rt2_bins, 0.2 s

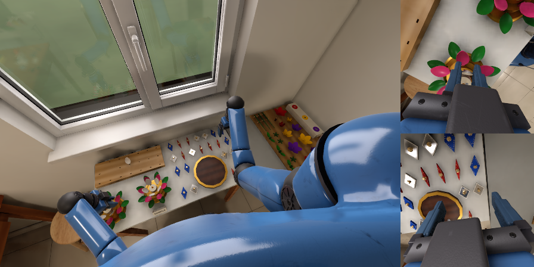R 524 -341 964, 0 0 -100, 0 -100 0, 94. L 378 337 877, 11 -22 -97, -91 -41 -1, 24. Base. Camera 97 -23 1705, 52 -18 -83, -33 -94 0

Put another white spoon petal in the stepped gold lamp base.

0 128 128 128 128 128 128 0 128 128 123 128 128 128 194 128 128 128
